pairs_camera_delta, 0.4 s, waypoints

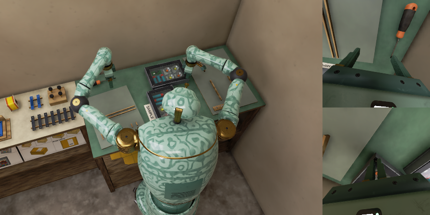R 171 -203 1654, -6 53 85, -31 80 -52, 7. L -312 -165 1541, -5 54 84, -35 -80 49, 90. Base. Camera 2138, 5 -53 -85

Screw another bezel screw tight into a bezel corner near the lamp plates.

R: position x=+0 y=+0 z=+0 rotation rx=-0.9 ry=+5.8 rz=+8.7 grip=-7 | L: position x=+0 y=+0 z=+0 | base forward=+0 left=+0 turn_left=+0.0
